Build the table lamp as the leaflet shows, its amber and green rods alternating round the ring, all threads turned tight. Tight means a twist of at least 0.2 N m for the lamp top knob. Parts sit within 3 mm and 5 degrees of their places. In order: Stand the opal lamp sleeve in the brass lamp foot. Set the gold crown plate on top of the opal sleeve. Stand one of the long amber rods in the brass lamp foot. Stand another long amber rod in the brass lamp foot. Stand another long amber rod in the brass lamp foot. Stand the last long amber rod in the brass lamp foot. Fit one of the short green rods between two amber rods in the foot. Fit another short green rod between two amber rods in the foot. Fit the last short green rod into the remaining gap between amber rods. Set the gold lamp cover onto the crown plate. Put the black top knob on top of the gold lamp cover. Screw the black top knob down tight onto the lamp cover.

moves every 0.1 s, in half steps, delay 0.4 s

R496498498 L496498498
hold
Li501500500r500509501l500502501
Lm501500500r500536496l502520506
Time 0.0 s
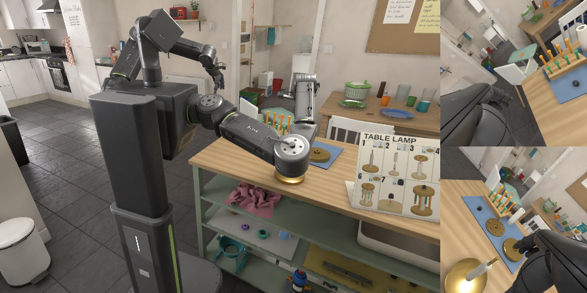C527 R574591479500600500537500593081t513490603i518589604m503590605r489590602l476588586e545581394 L496576560500600500463500407081t513510603i518411604m503410605r489410602l476412586e412516540

Li502500500m502500500r502554473l505545497
Lr502545457l506552473
Lr502521461l504534460
hold
Ll500500487
Lr500500498l501500498
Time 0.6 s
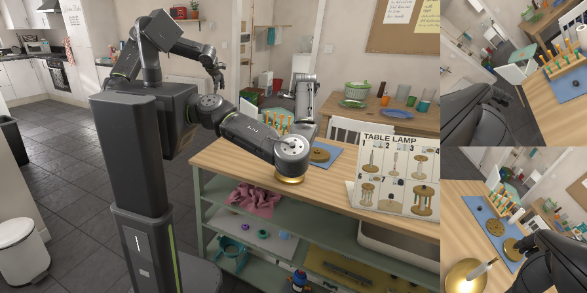C527 R574591479500600500537500593081t513490603i518589604m503590605r489590602l476588586e545581394 L496576560500600500463500407081t513510603i519411604m504410605r489445597l478433591e412516540

Lr500500498l500500498 B500500497
B501498491
Lr500500498 B503496481
B504495472
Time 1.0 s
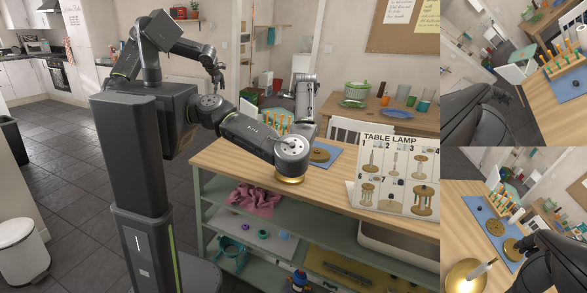C527 R574591479500600500537500593081t513490603i518589604m503590605r489590602l476588586e545581394 L496576560500600500463500407081t513511603i520411604m505410605r491467559l482468552e412516540

B504493463
B505491454
B507490446
B507489440
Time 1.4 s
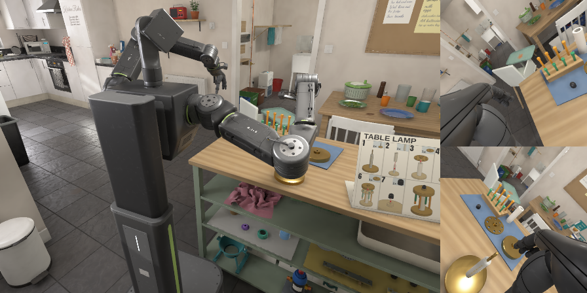C527 R576591473500600500541500591081t513490603i518589604m503590605r489590602l476588586e544581389 L501576558500600500459500409081t513511603i520411604m505410605r491467556l482468550e418516542

B507488434
B508487429
B509486425
B509485422
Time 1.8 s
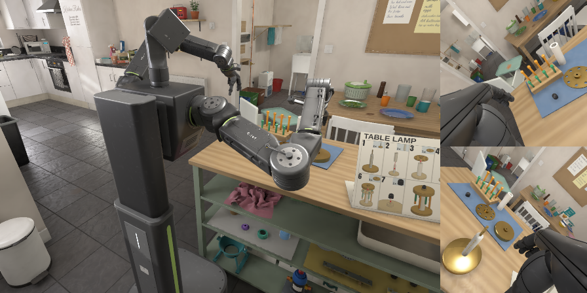C527 R583591453500600500554500584081t513490603i518589604m503590605r489590602l476588586e538581373 L521576547500600500446500416081t513511603i520411604m505410605r491467556l482468550e438516544

B509485421
B509485420
B509485420
B509485422
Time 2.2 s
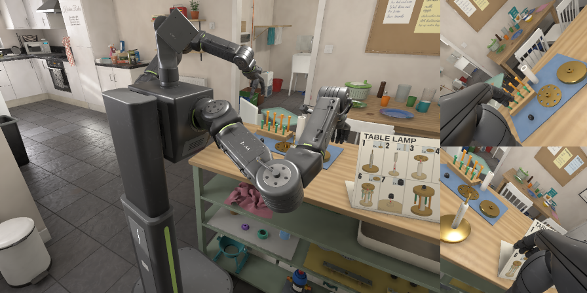C527 R587591426500600500569500573081t513490603i518589604m503590605r489590602l476588586e529581358 L544576530500600500431500427081t513511603i520411604m505410605r491467556l482468550e459516543

B509486425
B509487429
B508488434
B507489440
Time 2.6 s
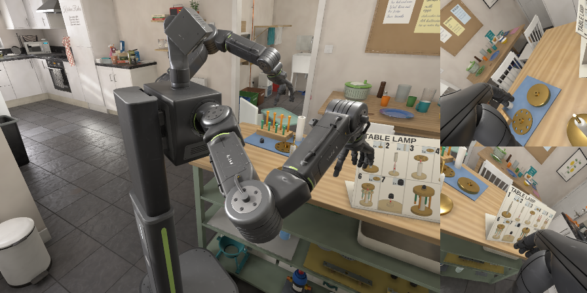C527 R583591386499600500586500551081t513490603i518589604m503590605r489590602l476588586e506581335 L571576498500600500414500449081t513511603i520411604m505410605r491467556l482468550e496516533

B506490447
B505491455
B505493463
B504495472
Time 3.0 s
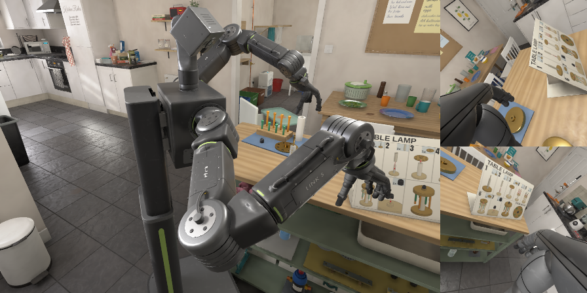C527 R573591357499600500595500532081t513490603i518589604m503590605r489590602l476588586e488581324 L585576470500600500405500468081t513511603i520411604m505410605r491467556l482468550e518516520

B502497481
B501498490
hold
hold
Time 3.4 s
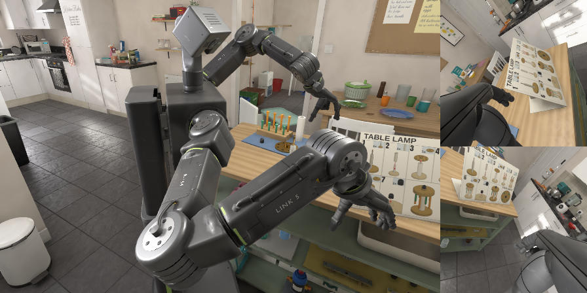C527 R564591340500600500598500519081t513490603i518589604m503590605r489590602l476588586e477581319 L590576450500600500402500481081t513511603i520411604m505410605r491467556l482468550e529516510

hold
hold
R497504501 L497504501
R497516501e500518500 L497516501e501518498
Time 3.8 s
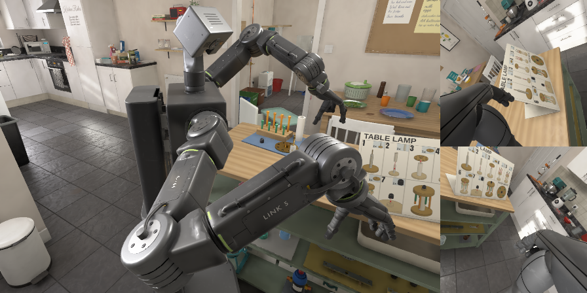C527 R562591337500600500599500517081t513490603i518589604m503590605r489590602l476588586e475581318 L591576447500600500401500483081t513511603i520411604m505410605r491467556l482468550e531516508

R496532503e500534500 L496534503e501536498
R496550503e500550500 L496550503e501552498
R499562502e497558501 L498562504e503558499
R497564501e497558501 L499564502e504558497
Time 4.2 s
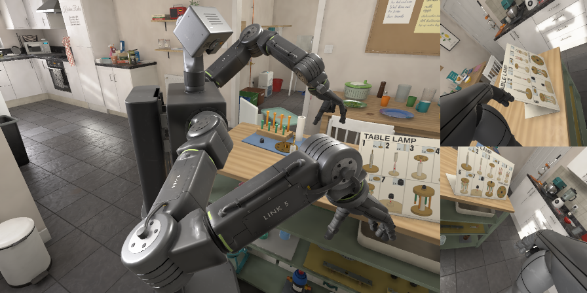C527 R562592337500600500599500517081t513490603i518589604m503590605r489590602l476588586e475581318 L591577447500600500401500483081t513511603i520411604m505410605r491467556l482468550e531517508

R497558501e497556501 L497560501e504556497
R497550501e500552500 L497550501e501554498
R497548501e503552499 L496548503e501554498
R496546503e503552499 L496546503e500554500
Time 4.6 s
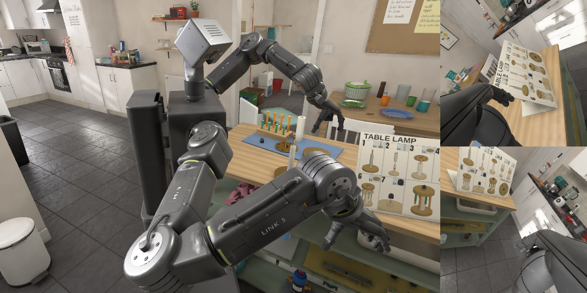C527 R562602337499600500599500517081t513490603i518589604m503590605r489590602l476588586e474590319 L591587447500600500401500483081t513511603i520411604m505410605r491467556l482468550e531526508

R496540503e505550498 L496540503e498550499
Re505534498 Le498534499
hold
hold
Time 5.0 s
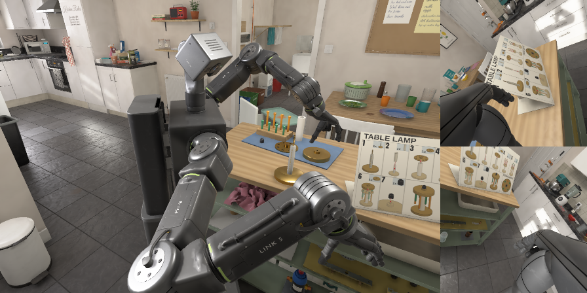C527 R562611337500600500599500517081t513490603i518589604m503590605r489590602l476588586e474599319 L591596447500600500401500483081t513511603i520411604m505410605r491467556l482468550e531535508

hold
R499500502 L498490504t500498501i500505501m500502500
R499500502 L500480509t500493501i500510501m500508500
L503466530t500489501i500514501m500512500
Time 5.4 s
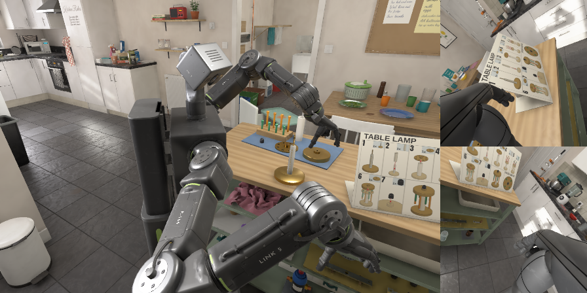C527 R562614337500600500599500517081t513490603i518589604m503590605r489590602l476588586e475604318 L591599447500600500401500483081t513511603i520411604m505410605r491467556l482468550e530539509

L507460559500498500500t500488501i500511500m500512500
L512460595500496500500t500490500i500504500m500506500e474496563
L517468621500492500500t500495500i500503500m500505500e470500576
L519480636500490500500t500499500i500501500m500501500e468508584
L521488641500488500500t500493500i500505500m500505500r500499499l501500499e469514583
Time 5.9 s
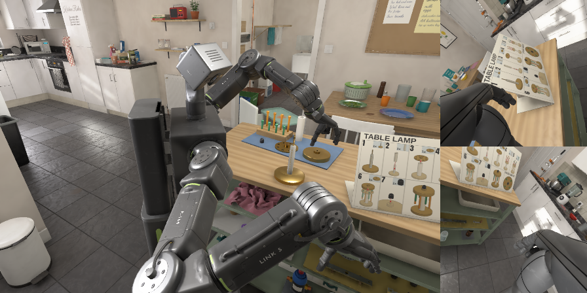C527 R562614337500600500599500517081t513490603i518589604m503590605r489590602l476588586e475604318 L591596448500600500401500483072t513504604i520421606m505418605r491467556l482468550e530539510

L521496644500486500500t500498500i500501500m500502500e470520581
L521500644500486500500t500494500i500502500m500503500r500500499e470524576
L521506644501486498500t500502500i500498500m501500500r500500501e470528570
L520510643503486499500m500499500l500500501e470530566
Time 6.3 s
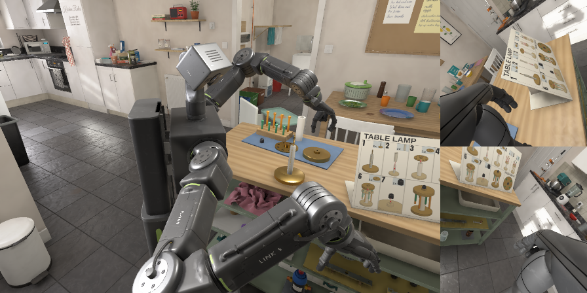C527 R562614338500600500599500517081t513490603i518589604m503590605r489590602l476588586e475604318 L594590466500600500402500480057t513496605i520427606m505425605r491467556l482468550e525539522

L520512643503486499500m500499500e473532560
L521512644502486501500e476534555
L521514644500486500500e476534549
L521518644500486500500r500500499e479534543
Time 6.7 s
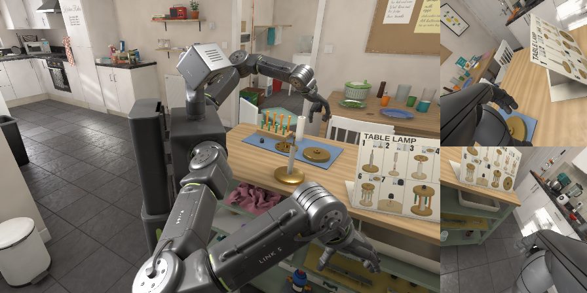C527 R562614337500600500599500517081t513490603i518589604m503590605r489590602l476588586e475604318 L599591493500600499404500471051t513492605i520428606m506428605r492466555l482468549e518544539

L520520643501486498500e483534539
L520522643503486499500e488534534
L520524643503486499500e493534528
L521528641502488501500e500544527
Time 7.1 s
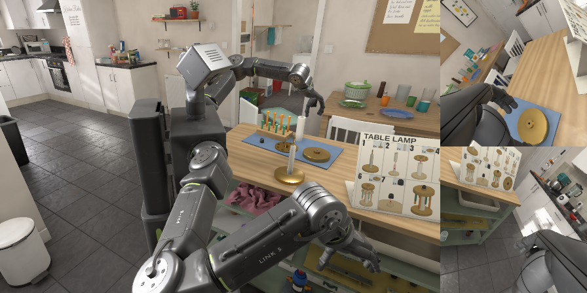C527 R562614337500600500599500517081t513490603i518589604m503590605r489590602l476588586e475604318 L602593514500600499406499465054t513494605i520427606m505427605r492466556l482467550e515548546

L521530639501488498500e508552524
L521534639501486498500e514550518
L521538641501486498500e518544509
L520540637501486498500
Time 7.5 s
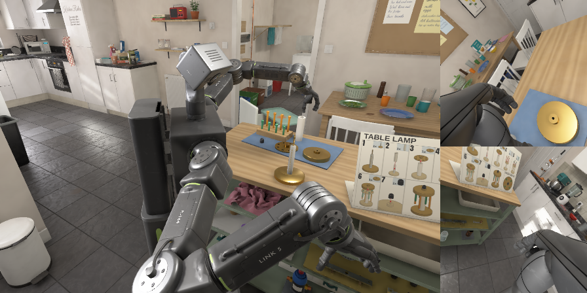C527 R562614337500600500599500517081t513490603i518589604m503590605r489590602l476588586e475604318 L606596538500600500409499458054t513494605i520427606m505427605r492466555l482467550e513554552

L520546634503488499500
L519552627503490499500
L516558610503492499500
L514560587
